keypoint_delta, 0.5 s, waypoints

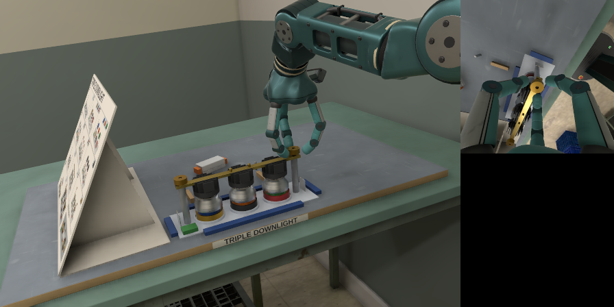R 91 280 732, 0 100 0, 20 0 -98, 33, tips 0 -25 152, 22 12 153, -22 12 152. Base. Camera 1219, -4 36 93, 99 11 0

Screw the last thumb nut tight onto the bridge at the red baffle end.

R500501500491500502509500498t500500500i500500500m500500500
